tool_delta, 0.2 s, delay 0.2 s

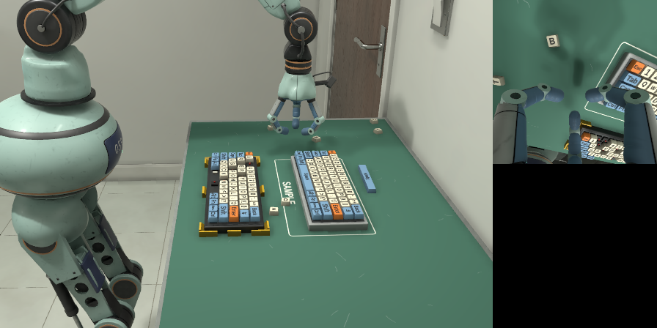R 115 481 1172, -1 100 0, -11 0 -99, 36, tips 0 -26 133, 22 13 132, -22 13 133. Base. Camera 540, 0 43 90, 100 0 0

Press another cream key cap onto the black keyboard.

R542430516500500485500t500500500i500500500m500500500 B500500500
